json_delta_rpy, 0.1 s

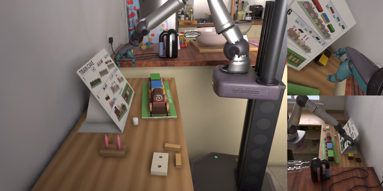R 643 -33 154, 4 -24 -97, 99 15 0, 73, tips 15 3 125, 23 90 126, 7 90 125, -10 40 66, -22 39 59. Base. Camera 203 1124 494, 26 -88 -40, -96 -27 -4

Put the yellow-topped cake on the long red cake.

{"arm": {"position": {"x": 3.4, "y": 1.3, "z": -12.1}, "rotation": {"roll": -0.1, "pitch": -0.1, "yaw": 0.5}, "grip": 0.75}}
